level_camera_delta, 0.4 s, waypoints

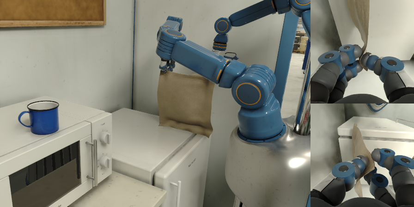R 280 256 1247, -6 100 4, -49 0 -87, 0, tips 0 -2 115, 16 23 115, -19 11 121. L 64 264 1368, -12 99 7, -49 0 -87, 0, tips 0 9 112, 16 -10 114, -16 -9 114. Camera 1426, 1 31 95, 100 -5 0

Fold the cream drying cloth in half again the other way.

R479540461500500500500t500507494i500499499m504489495 L478541461499500498500t500499499i500501500m500501500
